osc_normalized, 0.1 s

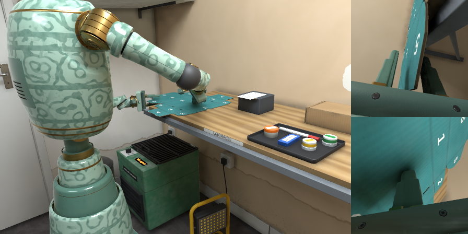R 599 -91 35, 40 60 -69, 9 72 69, 0. L 540 145 20, 79 -62 0, 0 0 -100, 35. Base. Camera -337 -1040 396, 61 73 -31, 75 -66 -5

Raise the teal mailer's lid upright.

[0.000, 0.000, 0.000, 0.000, 0.000, 0.000, 1.00, 0.000, 0.000, 0.000, 0.000, 0.000, 0.000, 1.00, 0.000, 0.000, 0.000]
